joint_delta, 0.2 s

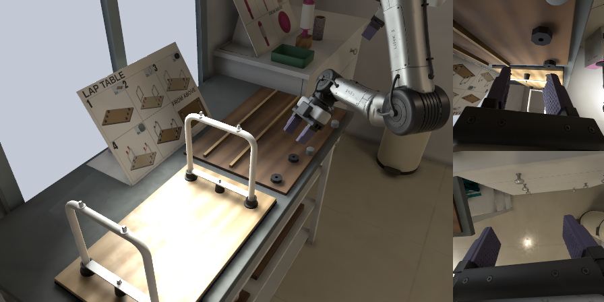R joints -56 41 14 137 -152 56 15, 201 -378 220, 42 6 -91, 14 -99 0, 94. L joints -34 24 -29 119 -36 -87 108, 166 282 105, 28 55 -79, -91 42 -4, 50. Torso joints 543. Base. Camera -226 1188 760, 46 -65 -60, -81 -58 1

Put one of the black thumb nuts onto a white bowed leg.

R501500499500499500500500 L494481471459478515507500 B500500500
